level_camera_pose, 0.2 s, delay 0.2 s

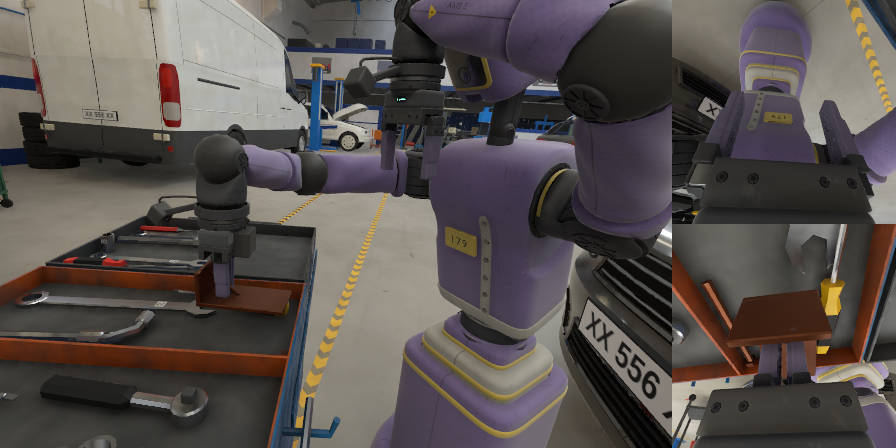R -143 234 419, -1 100 0, 8 0 100, 5. L 99 49 446, 3 100 2, -53 0 85, 68. Camera 970, 2 30 95, 100 -7 0
R464558355499600500508500600005 L525512361503600502447500585068

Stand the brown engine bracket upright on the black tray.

R462555377500600500504500600000 L525512362503600502447500585068
